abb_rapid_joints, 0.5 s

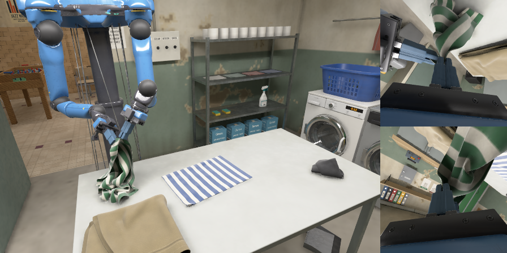R joints -35 -17 113 -41 -34 2, 492 -31 1067, 93 19 -33, -36 69 -63, 2. L joints -11 11 107 34 -100 -27, 507 13 1090, 14 -58 -80, 78 57 -28, 4. Torso joints 835. Base. Camera 1386 -47 1476, -85 35 -39, 39 92 -3
T_ROB_R: MoveAbsJ [-34.6,-16.8,113.4,-41.1,-34.1,2.0], vmax, fine, tool0;
T_ROB_R: g_MoveTo 2.0;
T_ROB_L: MoveAbsJ [-10.5,11.0,107.5,33.6,-99.7,-27.0], vmax, fine, tool0;
T_ROB_L: g_MoveTo 3.6;
Set_torso [835.0];
Set_base [0.0,0.0,0.0];

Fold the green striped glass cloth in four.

T_ROB_R: g_MoveTo 0.0;
T_ROB_L: g_MoveTo 15.9;
Set_base [0.0,0.2,0.0];
